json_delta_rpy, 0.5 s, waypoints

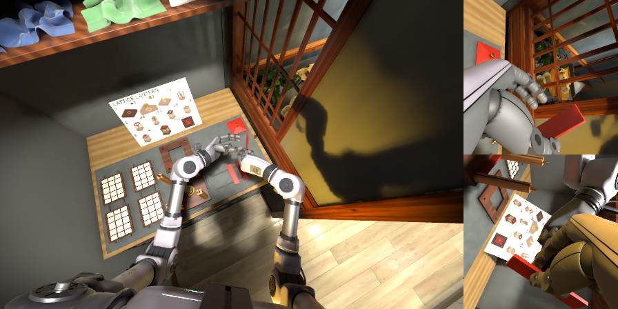R 468 -22 335, 85 20 -48, -21 98 2, 0, tips 15 40 124, 21 55 126, 5 54 125, -12 42 56, -28 40 51. L 492 18 367, 22 -97 -4, -85 -21 49, 51, tips 15 -14 124, 23 -79 126, 5 -80 126, -11 -40 66, -27 -37 60. Base. Camera 215 7 949, 36 5 -93, 13 -99 0

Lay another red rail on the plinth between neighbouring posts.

{"right": {"position": {"x": -0.1, "y": -0.5, "z": 0.2}, "rotation": {"roll": 0.1, "pitch": 0.0, "yaw": 0.1}, "thumb": {"thumb_x": 5.5, "thumb_y": 32.0, "thumb_z": -15.4}, "index": {"index_x": -1.0, "index_y": -17.1, "index_z": -7.3}, "middle": {"middle_x": 0.0, "middle_y": -14.0, "middle_z": -8.2}, "ring": {"ring_x": 0.1, "ring_y": 0.1, "ring_z": -0.1}, "little": {"little_x": 0.2, "little_y": 0.1, "little_z": -0.1}}, "left": {"position": {"x": 0.0, "y": -0.4, "z": -0.1}, "rotation": {"roll": -0.1, "pitch": 0.0, "yaw": 0.1}, "thumb": {"thumb_x": 0.1, "thumb_y": -0.1, "thumb_z": 0.0}, "index": {"index_x": 0.2, "index_y": -0.7, "index_z": 0.0}, "middle": {"middle_x": 0.0, "middle_y": -0.1, "middle_z": 0.0}, "ring": {"ring_x": -0.2, "ring_y": -0.2, "ring_z": -0.3}, "little": {"little_x": 0.0, "little_y": 0.0, "little_z": 0.1}}, "base": {"forward": -19.0, "left": -11.7, "turn_left": 16.5}}
